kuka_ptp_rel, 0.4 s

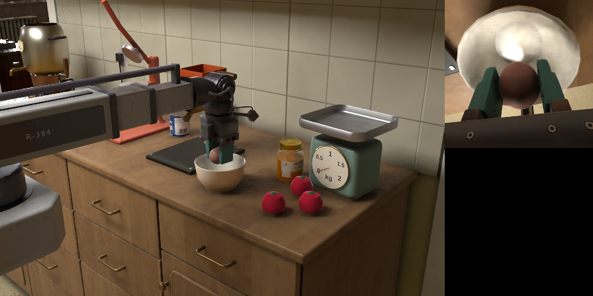R joints 5 79 92 0 -90 3, 619 -52 87, 0 0 -100, -14 -99 0, 42. Torso joints 710. Camera -239 -869 554, 68 64 -35, 68 -73 -1

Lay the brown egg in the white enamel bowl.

GRIP(39.4)
SET_torso({t1 -39.8})
